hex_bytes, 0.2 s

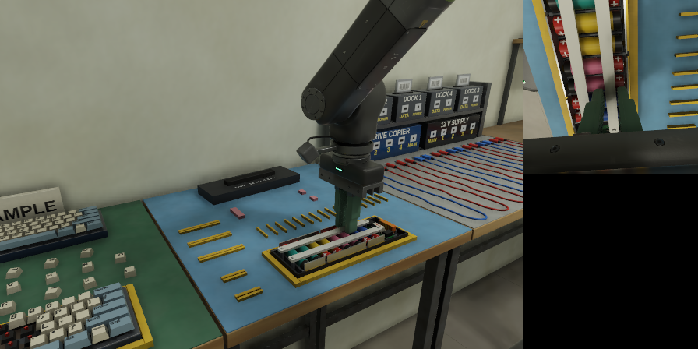R 146 302 573, 0 100 0, -50 0 87, 15. Base. Camera 337, -1 34 94, 100 2 0

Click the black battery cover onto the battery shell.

7FD7FB7ED800800800A73800800800
